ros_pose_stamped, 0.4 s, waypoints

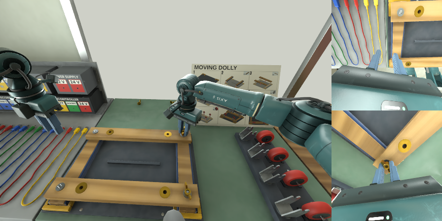R 525 -49 66, 0 0 -100, 57 82 -1, 16. L 418 381 165, 0 0 -100, -25 -97 -1, 34. Base. Camera 116 4 475, 80 4 -60, 5 -100 0
right_pose: {position: {x: 0.5249, y: -0.0493, z: 0.0661}, orientation: {x: -0.299, y: -0.954, z: 0.002, w: 0.002}}
right_gripper: {position: 0.0157}
left_pose: {position: {x: 0.4184, y: 0.3805, z: 0.1653}, orientation: {x: -0.992, y: 0.128, z: -0.001, w: 0.003}}
left_gripper: {position: 0.0341}
base: {forward: 0.0000, left: 0.0000, turn_left: 0.000}

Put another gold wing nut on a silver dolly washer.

right_pose: {position: {x: 0.5250, y: -0.0494, z: 0.0650}, orientation: {x: -0.299, y: -0.954, z: 0.002, w: 0.001}}
right_gripper: {position: 0.0457}
left_pose: {position: {x: 0.4185, y: 0.3808, z: 0.1651}, orientation: {x: -0.992, y: 0.128, z: -0.001, w: 0.003}}
base: {forward: 0.0002, left: 0.0000, turn_left: 0.000}
